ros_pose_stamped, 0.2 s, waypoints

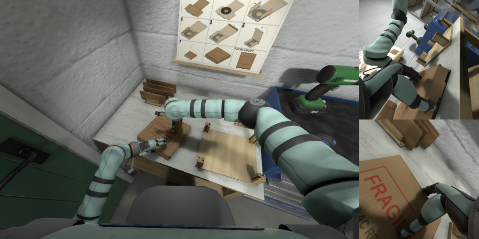R 489 29 27, -26 9 -96, 90 -33 -28, 81, tips 13 -11 103, 18 95 102, 3 91 105. L 356 106 37, 34 -37 -86, -36 80 -48, 60, tips 16 2 104, 18 -70 105, 4 -71 105. Base. Head 1 49. Camera 108 2 594, 60 1 -80, 2 -100 0
right_pose: {position: {x: 0.4889, y: 0.0286, z: 0.0275}, orientation: {x: -0.813, y: -0.566, z: 0.081, w: 0.114}}
right_gripper: {position: 0.0806}
right_thumb: {thumb_x: 0.0128, thumb_y: -0.0108, thumb_z: 0.1031}
right_index: {index_x: 0.0181, index_y: 0.0945, index_z: 0.1020}
right_middle: {middle_x: 0.0032, middle_y: 0.0914, middle_z: 0.1051}
left_pose: {position: {x: 0.3564, y: 0.1060, z: 0.0373}, orientation: {x: -0.220, y: 0.940, z: -0.227, w: 0.128}}
left_gripper: {position: 0.0601}
left_thumb: {thumb_x: 0.0159, thumb_y: 0.0021, thumb_z: 0.1041}
left_index: {index_x: 0.0178, index_y: -0.0704, index_z: 0.1052}
left_middle: {middle_x: 0.0036, middle_y: -0.0707, middle_z: 0.1050}
base: {forward: 0.0000, left: 0.0000, turn_left: 0.000}
head: {pan: 0.018, tilt: 0.849}

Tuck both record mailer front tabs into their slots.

right_pose: {position: {x: 0.4862, y: 0.0312, z: 0.0262}, orientation: {x: -0.811, y: -0.567, z: 0.083, w: 0.120}}
right_gripper: {position: 0.0772}
right_thumb: {thumb_x: 0.0127, thumb_y: -0.0102, thumb_z: 0.1038}
right_index: {index_x: 0.0184, index_y: 0.0795, index_z: 0.1069}
right_middle: {middle_x: 0.0041, middle_y: 0.0868, middle_z: 0.1053}
left_pose: {position: {x: 0.3661, y: 0.0997, z: 0.0352}, orientation: {x: -0.218, y: 0.939, z: -0.230, w: 0.131}}
left_gripper: {position: 0.0440}
left_thumb: {thumb_x: 0.0066, thumb_y: -0.0221, thumb_z: 0.1031}
left_index: {index_x: 0.0178, index_y: -0.0705, index_z: 0.1051}
left_middle: {middle_x: 0.0036, middle_y: -0.0704, middle_z: 0.1051}
base: {forward: 0.0001, left: 0.0002, turn_left: 0.000}
